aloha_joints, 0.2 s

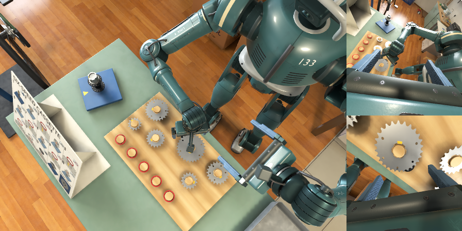R joints 56 33 -68 109 -115 102 23, 403 -115 78, -2 -1 -100, 71 -70 -1, 110. L joints 84 28 -45 84 -56 91 -20, 443 33 449, -26 -81 -53, -95 11 30, 110. Torso joints 428. Base. Camera 665 -16 1084, -27 -18 -95, -61 80 2
[1.461, 0.487, -0.785, 1.463, -0.981, 1.583, -0.349, 1.00, 0.979, 0.573, -1.178, 1.901, -2.012, 1.775, 0.399, 1.00, 0.428, 0.000, 0.000, 0.000]

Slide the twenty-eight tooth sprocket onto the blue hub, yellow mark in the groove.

[1.460, 0.487, -0.784, 1.462, -0.981, 1.583, -0.350, 1.00, 0.977, 0.559, -1.192, 1.877, -2.025, 1.760, 0.371, 1.00, 0.428, 0.000, 0.000, 0.000]
